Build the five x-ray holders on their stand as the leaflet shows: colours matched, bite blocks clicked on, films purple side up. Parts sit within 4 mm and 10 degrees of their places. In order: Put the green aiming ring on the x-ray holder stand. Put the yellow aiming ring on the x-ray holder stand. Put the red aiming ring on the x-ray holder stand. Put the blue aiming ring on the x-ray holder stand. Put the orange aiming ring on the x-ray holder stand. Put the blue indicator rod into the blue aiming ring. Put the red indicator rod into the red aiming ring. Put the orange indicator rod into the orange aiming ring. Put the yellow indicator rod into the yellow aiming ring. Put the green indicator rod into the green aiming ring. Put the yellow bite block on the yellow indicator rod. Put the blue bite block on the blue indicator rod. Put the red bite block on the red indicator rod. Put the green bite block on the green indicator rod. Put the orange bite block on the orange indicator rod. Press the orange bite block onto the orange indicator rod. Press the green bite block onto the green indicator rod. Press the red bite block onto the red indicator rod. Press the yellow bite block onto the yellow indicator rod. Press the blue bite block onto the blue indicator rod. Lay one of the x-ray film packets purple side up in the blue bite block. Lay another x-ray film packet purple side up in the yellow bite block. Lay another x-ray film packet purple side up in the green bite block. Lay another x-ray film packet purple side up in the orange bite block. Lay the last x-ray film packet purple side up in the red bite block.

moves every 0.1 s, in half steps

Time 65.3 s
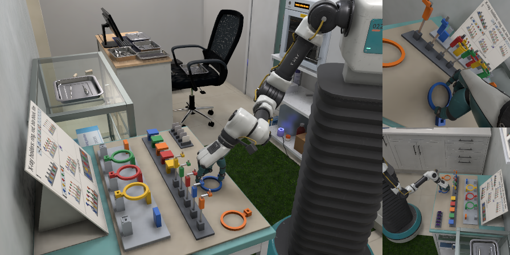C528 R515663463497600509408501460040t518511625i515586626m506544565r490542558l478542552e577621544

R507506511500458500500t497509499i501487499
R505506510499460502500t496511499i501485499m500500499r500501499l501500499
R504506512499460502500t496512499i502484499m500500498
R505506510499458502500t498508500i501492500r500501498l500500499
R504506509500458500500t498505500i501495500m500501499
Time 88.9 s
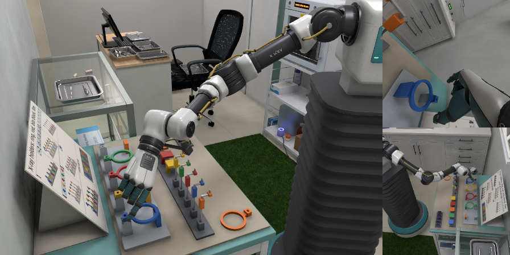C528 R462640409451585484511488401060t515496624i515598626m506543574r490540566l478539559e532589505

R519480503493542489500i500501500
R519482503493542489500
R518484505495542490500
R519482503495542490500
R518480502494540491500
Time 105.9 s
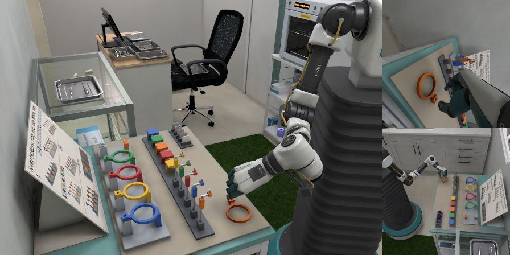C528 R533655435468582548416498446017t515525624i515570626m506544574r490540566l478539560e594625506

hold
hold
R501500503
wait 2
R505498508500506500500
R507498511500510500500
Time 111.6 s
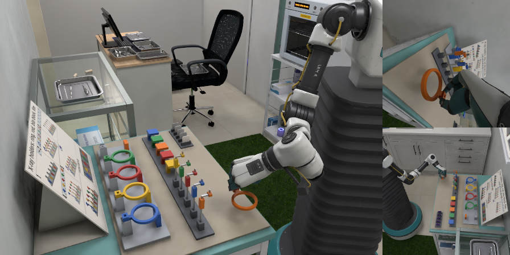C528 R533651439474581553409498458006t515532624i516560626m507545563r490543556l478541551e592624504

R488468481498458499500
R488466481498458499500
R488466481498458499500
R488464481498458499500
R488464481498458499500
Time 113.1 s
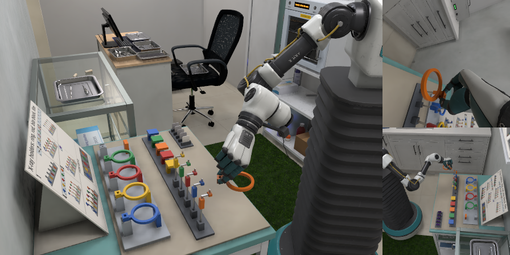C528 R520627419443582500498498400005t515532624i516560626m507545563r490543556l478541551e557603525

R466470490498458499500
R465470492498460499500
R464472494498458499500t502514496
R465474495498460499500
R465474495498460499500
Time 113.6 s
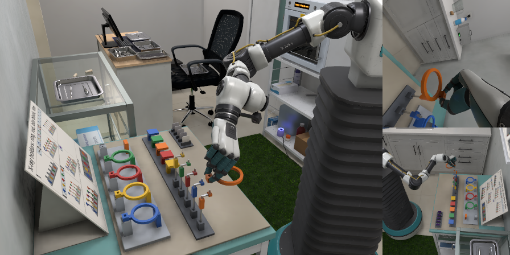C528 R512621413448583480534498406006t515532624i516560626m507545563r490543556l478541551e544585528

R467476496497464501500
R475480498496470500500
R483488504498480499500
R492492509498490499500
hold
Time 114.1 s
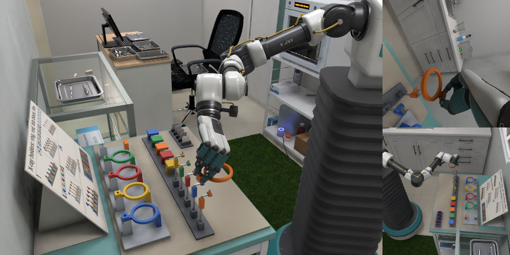C528 R507618409456584468555497416006t515532624i516560626m507545563r490543556l478541551e542581524

hold
hold
R497496517
B499496497
B498489493
B497480489
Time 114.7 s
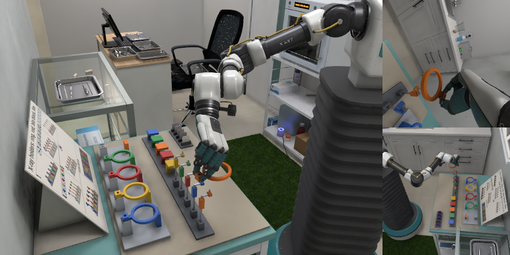C528 R506617411455584468554497416006t515532624i516560626m507545563r490543556l478541551e540581525

R491498518499502502500 B495472484
B494467480
R497498517 B493462477
B492459476
B492458475
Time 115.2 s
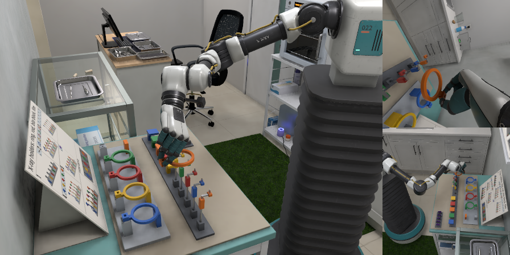C528 R480618429453584472548497412006t515532624i516560626m507545563r490543556l478541551e524581540

B492459475
B493461477
B494465480
R500494514 B495471483
B496479486
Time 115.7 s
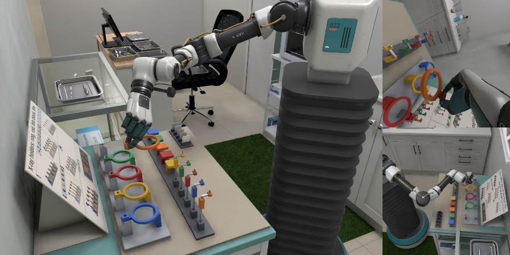C528 R456617449451584475541497409006t515532624i516560626m507545563r490543556l478541551e507581556

B495486489
hold
R485514509
hold
R495508504
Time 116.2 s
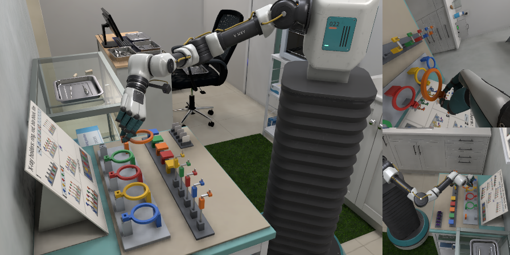C528 R451617455450583476539497408006t515532624i516560626m507545563r490543556l478541551e506584558

R501504503500498500500
R501504503
R500504504
hold
hold
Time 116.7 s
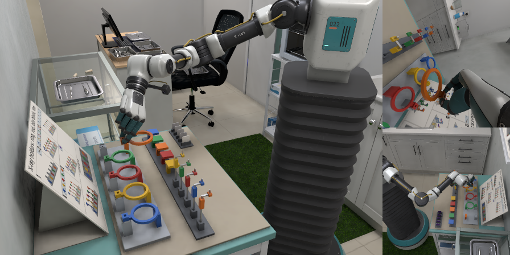C528 R451617454450583476540497408006t515532624i516560626m507545563r490543556l478541551e506585556

R500502507
hold
R495504511
R488512523t503515495
R478522538
R466536561
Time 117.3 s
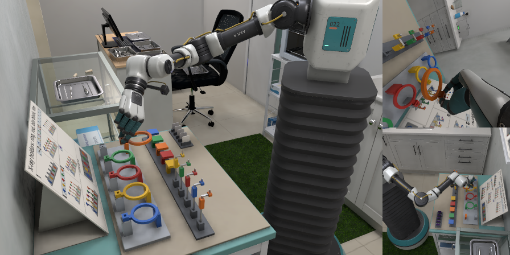C528 R449619456450583476540497408005t516532624i516560626m507545563r490543556l478541551e505583558

R454544580
R446550593
R445554595t501514496
R445556595
R443556594
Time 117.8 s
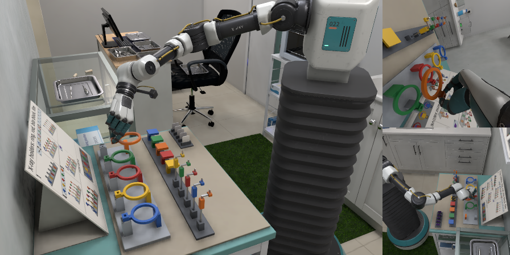C528 R437630476450583476539497408006t516532624i516560626m507545563r490543556l478541551e503572567

R441554593
R442554591
R443552590
R449548581
R459540564
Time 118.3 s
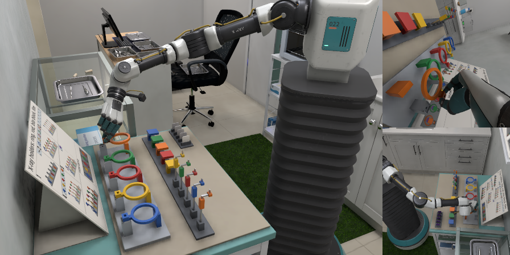C528 R423642496450583475540496408006t516532624i516560626m507545563r490543556l478541551e504578560

R469530545
R480518525
hold
hold
hold
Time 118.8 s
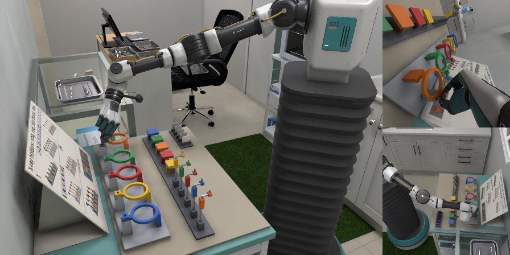C528 R420645501450583475540497408006t516532624i516560626m507545563r490543556l478541551e503579553

hold
hold
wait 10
R495506504
R498506506 B501498500
R503504507 B503496500
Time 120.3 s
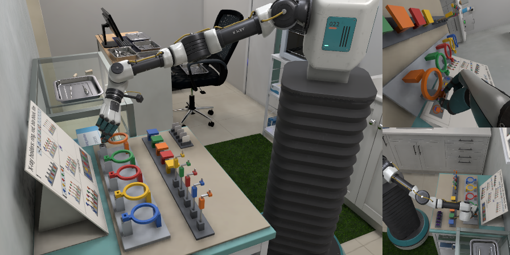C528 R421645502450583475540497408006t516532624i516560626m507545563r490543556l478541551e503579555

R506504509 B505495500
R508506510 B506494500
R512506510 B506493500
R512504510 B506492500
R514504511498498499500 B506493500
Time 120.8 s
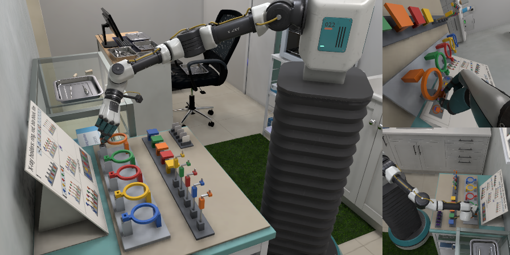C528 R420645501450583476540497408006t516532624i516560626m507545563r490543556l478541551e499576562

R512502510 B505493500
R511504509 B504495500
R506502509t500514496 B502496500
hold
hold
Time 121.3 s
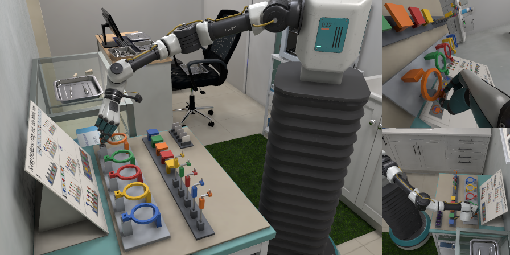C528 R420645501450583475540496409006t515532624i516560626m507545563r490543556l478541551e496572565

hold
hold
hold
R496504502
hold
hold
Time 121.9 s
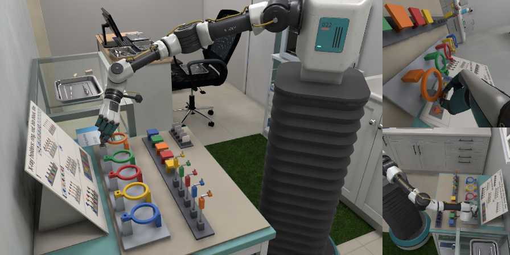C528 R420645501451583475540496409006t515532624i516560626m507545563r490543556l478541551e496573565

hold
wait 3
R494506506
R491508506
hold
hold
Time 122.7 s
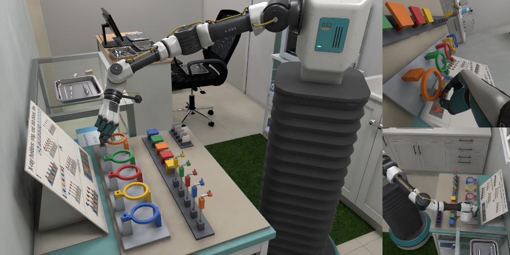C528 R420646501451583475540496409006t515532624i516560626m507545563r490543556l478541551e496574564

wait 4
R495504504
hold
hold
R498508503
R500516504497502501500
R500520504
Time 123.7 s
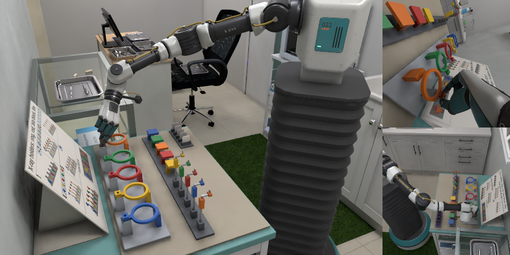C528 R420647501450583474540496409006t515532624i516560626m507545563r490543556l478541551e497574564

R498522503t502514496
R493516503
R489512502
hold
R492506502
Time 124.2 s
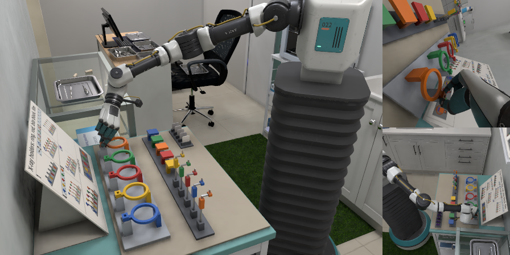C528 R419650501450583474540495408006t515532624i516560626m507545563r490543556l478541551e497578562

hold
hold
Ri502487495
R495506504t501507498i501494498
Rt500499500i500501500
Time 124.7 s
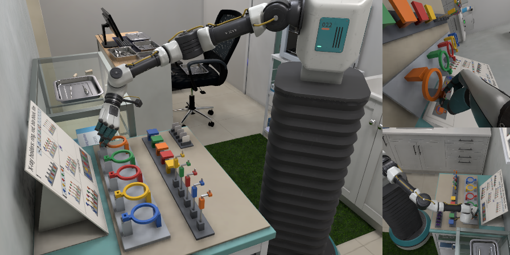C528 R419649501450583474540495408006t515532624i516560625m507545563r490543556l478541551e497578562

Rt500497500i500502500
Rt500496500i499504500
Rt500494500i499507500m500499503r500498502l500499501
Rt500496500m500500504r500499504l500499503
Rt500498500i500503500m500499508r500497505l501497504
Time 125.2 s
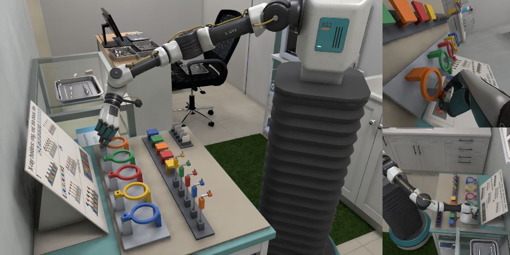C528 R419650501450583474540495408016t515526624i515567626m507544565r490541558l478541552e497578562

Rr500499506l501499505
Rm499501504
Rm499500502r500501503l500500502
Rm500500502r500500502l500500502
Rm500499503r500500502
Rm500500502r500500502l501500502
R495500504
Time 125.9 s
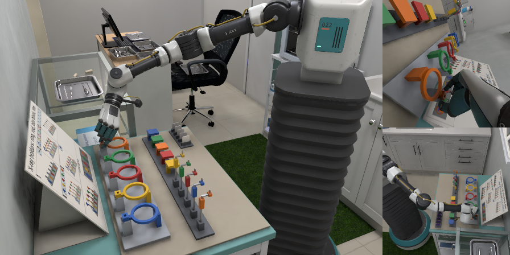C528 R419650501450583474540495408016t515525624i515568626m506543574r490540565l479539559e497578562

R498484506
R506468499t500501500i500498500
R515462469t501506499i501493499m500500499r500500499l500500499
R523468434t500501500i500498500m500500501r500499500l499500500
R533472410501500498500t500506499i500494498m500500499r500500499l500500499
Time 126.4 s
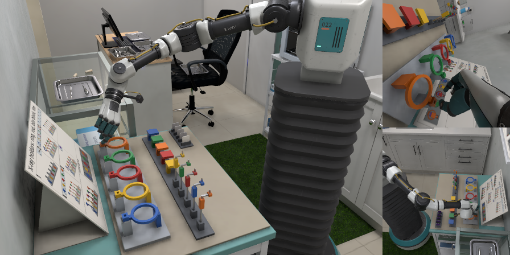C528 R422643495450583474540495408010t515529624i516564625m506543574r490540566l479539559e496571566

R544474405t499499500i499502500m500500501r500500501l500500501
R555474405t500499500
R563472407t500498501
R571472415
R575472419498500499500
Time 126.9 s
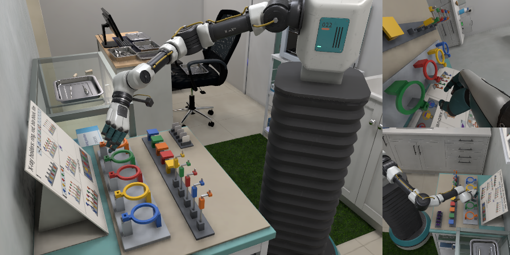C528 R434636472450583475540496408012t515528624i515566625m506543574r490540567l478539560e497575565

R581476424
R585476426
R589478431501502498500
R590480432
R594482434
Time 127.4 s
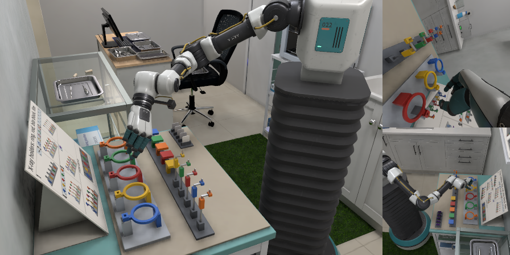C528 R458630451451584476539496408012t515528625i515566625m506544574r490540567l478539560e503591559

R596486438
R598490442
R599494444
R604500445499500497500
R602504446
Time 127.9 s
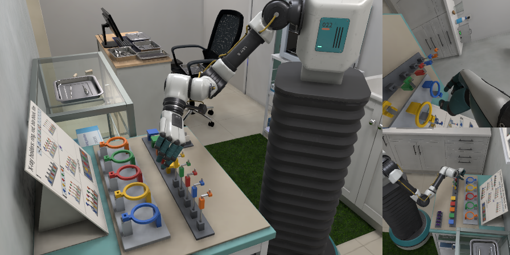C528 R483627435451584476539496408012t515528625i515566625m506544574r490540567l478539560e520612542

R599508452
R589510460
R568512472
R544510483
R519508496501500498500
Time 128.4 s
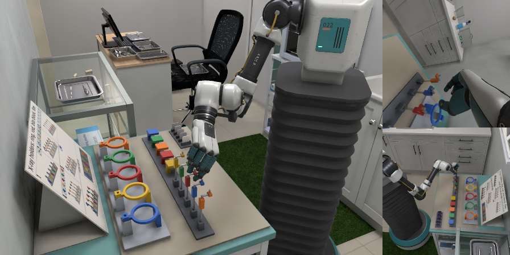C528 R503629425452584476539496408012t515528625i515566625m506544574r490540567l478539560e541622527

hold
hold
hold
hold
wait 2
R493516503499502502500
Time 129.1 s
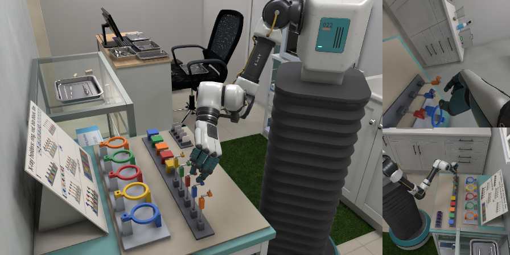C528 R504629425453585476539496408012t515528625i515566625m506544574r490540567l478539560e543623526

R492532505498504503500
R494546506
R495548504
R495544504499500502500
R495538504
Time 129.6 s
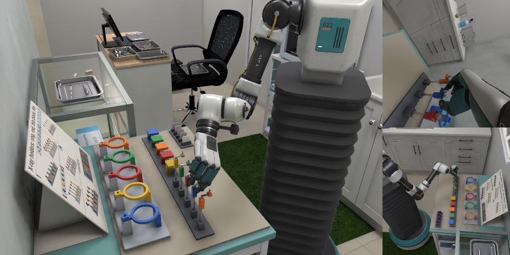C528 R503638425451584477537496407012t515528625i515566625m506544574r490540567l478539560e546624528

R497524505
hold
hold
Rt500506500i500496500
hold
Rt500506500i500495500
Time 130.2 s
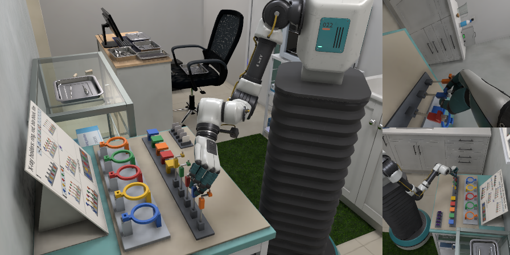C528 R503641425450584476538496407006t515532625i515563625m506543574r490540567l478539560e547625529

Rt500505500i501495500
Rt500505500i501495500
Rt500502499i500498499r500500499
Rt501506498i501494498m500500498r500500498l501500499
Rt501511496i501490496m500500497r500500497l501500497
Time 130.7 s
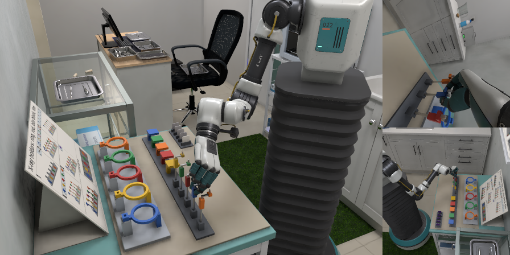C528 R503641425451584476538496407002t515535625i516560625m506544574r490540566l479539560e547625529

Rt501513496i502489496m500500497r500500497
Ri502488496m500500497r500500497l501500497
Rm500500497r500500497
R493502503500500496500m500500497r500500497l501500497
R490500501503500492500m500500497r500500497
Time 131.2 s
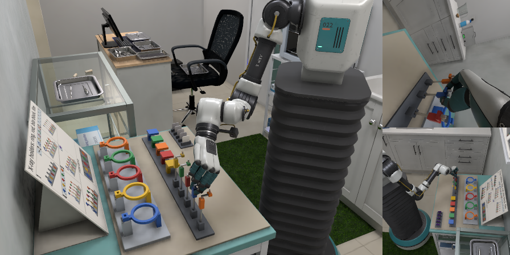C528 R503641425452585477538496407000t515536624i516559625m507544569r490540560l479539555e546625529

R488500500504500490500
R490500501503500492500m500500497r500501497l500501498
R492494502
R495484504501500498500m500500497
R497472505m500500497r499501499l500501499
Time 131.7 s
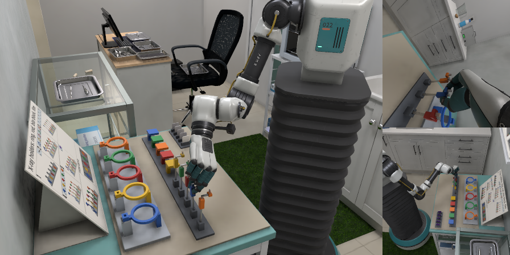C528 R502639424456587479538496407000t515536624i516559625m507544565r490541557l479540552e543623527

R497466505
R496464502
R496468502t502512496m500501499r500501499l500501499
R497480505
hold
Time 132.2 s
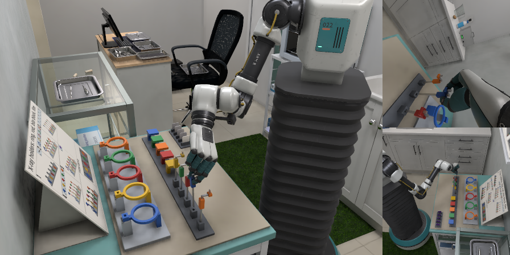C528 R502631424455587479538497407001t515536624i516559625m507545562r490542556l478542551e540621525

hold
hold
R482496498
R465488492
R440476483
R422470477
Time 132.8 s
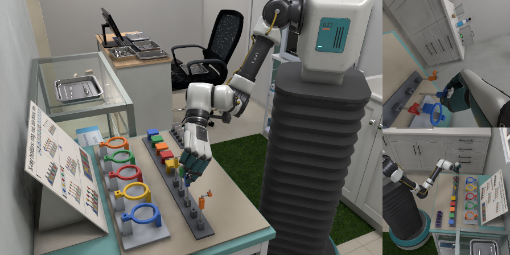C528 R496629422456587479538497407001t516536624i516559625m507545562r490542556l478542551e536618522

R407464472
R399464469
R396470470
R396478470
R398494474
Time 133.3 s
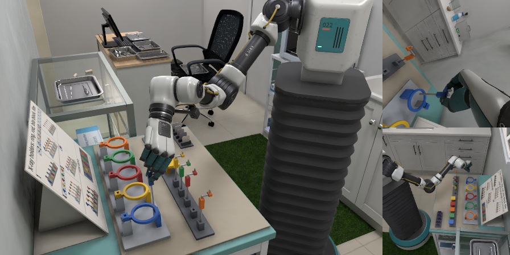C528 R472621413456587479538497407001t516536624i516559625m507545562r490542556l478542551e523604510

R408504477
R430510484
R453510492
R477508499
hold
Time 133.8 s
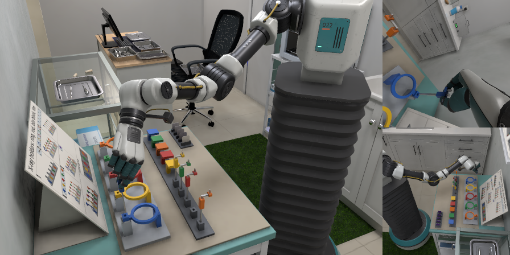C528 R457622408456587479538497407001t516536624i516559625m507545562r490542556l478542551e519592501

hold
hold
hold
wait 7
R501500506
hold
